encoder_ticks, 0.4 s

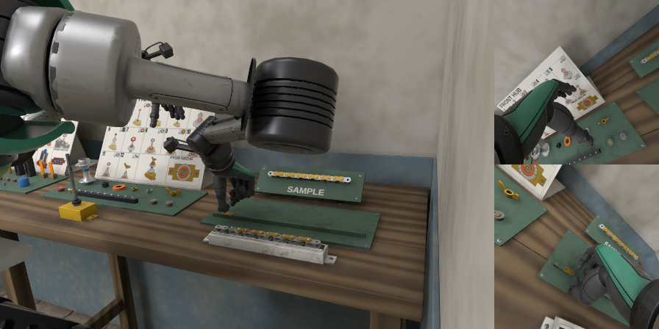R joints 69 59 -87 112 36 -59 68, 499 -196 30, -1 1 -100, 100 1 -1, 6, tips 18 32 106, 18 62 108, 6 43 74, -10 40 66, -21 39 59. L joints 58 3 -34 88 12 -100 34, 590 25 223, 0 0 -100, -100 0 0, 96, tips 15 12 123, 21 -106 124, 4 -106 125, -13 -107 122, -28 -104 102. Torso joints 284. Base. Camera -210 -598 370, 86 43 -28, 43 -90 -6
2834,2724,1054,3327,2461,1380,2817,6,18,32,106,18,62,108,6,43,74,-10,40,66,-21,39,59,2711,2082,1661,3052,2181,908,2440,96,15,12,123,21,-106,124,4,-106,125,-13,-107,122,-28,-104,102,284,0,0,2048

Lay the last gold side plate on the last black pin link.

2839,2716,1041,3313,2454,1393,2824,6,18,31,106,18,62,107,6,44,74,-10,41,66,-21,39,59,2711,2082,1661,3052,2181,908,2440,96,15,12,123,21,-106,124,4,-106,125,-13,-107,122,-28,-104,102,284,0,0,2048
